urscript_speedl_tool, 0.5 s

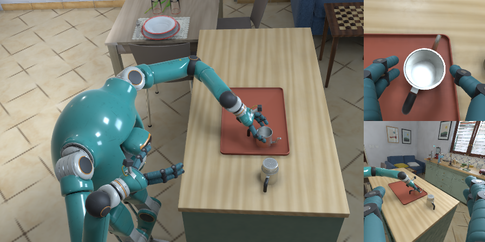R -145 961 809, 72 7 69, 69 -14 -71, 126, tips 0 -75 146, 12 74 147, -12 74 147. L 235 1337 1250, 64 76 -10, -15 0 -99, 83, tips 0 51 145, 12 -49 147, -12 -49 146. Base. Camera 1415, -6 70 71, 100 9 0

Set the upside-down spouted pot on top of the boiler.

speedl(in_tool([0.000, 0.000, 0.000, 0.00, 0.00, 0.00]), a=5) # right
rq_move(0) # right
set_thumb([0.000, 0.000, 0.000]) # right
set_index([0.000, 0.000, 0.000]) # right
set_middle([0.000, 0.000, 0.000]) # right
speedl(in_tool([-0.012, 0.000, 0.018, 0.00, 0.00, 0.00]), a=5) # left
rq_move(117) # left
set_thumb([0.000, -0.027, 0.000]) # left
set_index([0.000, 0.027, 0.000]) # left
set_middle([0.000, 0.027, 0.000]) # left
set_base([0.000, 0.000, 0.000])
